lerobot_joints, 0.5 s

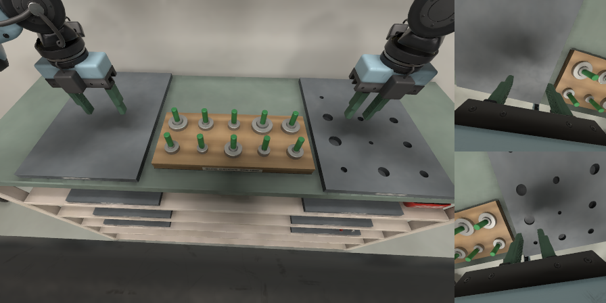R joints 117 51 -80 102 92 -99 53, 512 -278 126, 1 0 -100, -4 -100 -1, 30. L joints 127 55 -94 102 -84 93 -130, 507 301 121, 0 0 -100, 5 -100 0, 67. Torso joints 404. Base. Head 3 56. Camera 185 3 437, 56 3 -83, 4 -100 0
{"right_j1.pos": 116.6, "right_j2.pos": 51.2, "right_j3.pos": -79.6, "right_j4.pos": 101.7, "right_j5.pos": 91.7, "right_j6.pos": -99.4, "right_j7.pos": 52.8, "right_grip.pos": 28, "left_j1.pos": 126.7, "left_j2.pos": 54.7, "left_j3.pos": -93.9, "left_j4.pos": 102.1, "left_j5.pos": -83.6, "left_j6.pos": 93.0, "left_j7.pos": -130.0, "left_grip.pos": 61, "t1.pos": 404.4, "forward.pos": 0.0, "left.pos": 0.0, "turn_left.pos": 0.0, "pan.pos": 2.6, "tilt.pos": 56.0}

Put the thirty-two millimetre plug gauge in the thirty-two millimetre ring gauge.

{"right_j1.pos": 115.8, "right_j2.pos": 54.3, "right_j3.pos": -79.4, "right_j4.pos": 102.3, "right_j5.pos": 91.3, "right_j6.pos": -99.1, "right_j7.pos": 50.8, "right_grip.pos": 28, "left_j1.pos": 126.7, "left_j2.pos": 54.7, "left_j3.pos": -93.9, "left_j4.pos": 102.1, "left_j5.pos": -83.6, "left_j6.pos": 93.0, "left_j7.pos": -130.0, "left_grip.pos": 61, "t1.pos": 405.0, "forward.pos": 0.0, "left.pos": 0.2, "turn_left.pos": 0.0, "pan.pos": 2.6, "tilt.pos": 56.0}
